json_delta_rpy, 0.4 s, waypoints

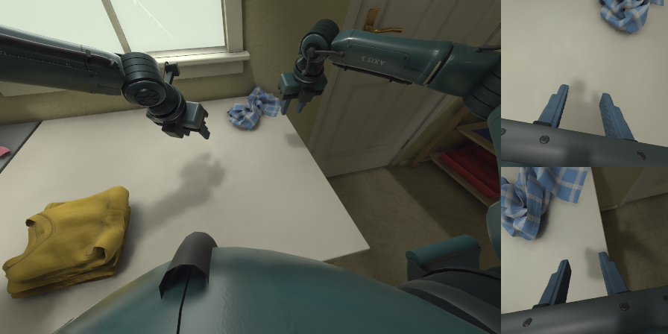R 579 -263 907, 34 0 -94, 0 -100 0, 40. L 527 24 912, 44 -24 -87, -47 -88 0, 45. Base. Head -14 49. Camera 105 -19 1228, 64 -16 -75, -24 -97 0

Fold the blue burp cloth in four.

{"right": {"position": {"x": 0.0, "y": 0.3, "z": 0.1}}, "left": {"position": {"x": 0.0, "y": 0.3, "z": 0.0}}, "base": {"forward": 0.0, "left": -11.0, "turn_left": 0.0}}
